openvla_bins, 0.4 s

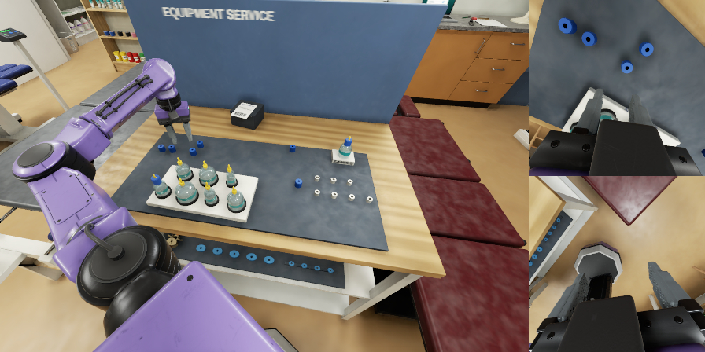R 456 249 258, 0 67 74, 71 52 -48, 94. L -286 -133 736, 0 68 73, 97 -17 16, 42. Base. Head 41 48. Camera 571, 0 -67 -74

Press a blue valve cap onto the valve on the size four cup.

128 128 128 128 128 128 255 131 134 160 127 132 133 113 128 128 128 128 128
